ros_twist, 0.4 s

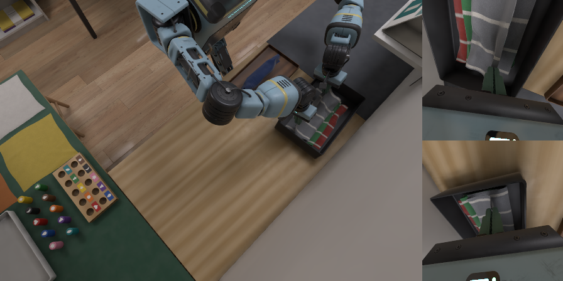R 550 -45 80, 25 12 -96, -96 -4 -26, 2. L 539 155 76, 25 10 -96, -97 -3 -25, 1. Base. Camera 592 -583 1004, -24 23 -94, 70 72 0

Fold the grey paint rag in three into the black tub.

right_twist: {linear: {x: -0.029, y: -0.002, z: -0.042}, angular: {x: -0.06, y: 0.02, z: -0.01}}
right_gripper: {position: 0.004}
left_twist: {linear: {x: -0.022, y: -0.002, z: -0.032}, angular: {x: -0.06, y: 0.03, z: 0.00}}
left_gripper: {position: 0.001}
cmd_vel: {linear: {x: 0.000, y: 0.000}, angular: {z: 0.000}}
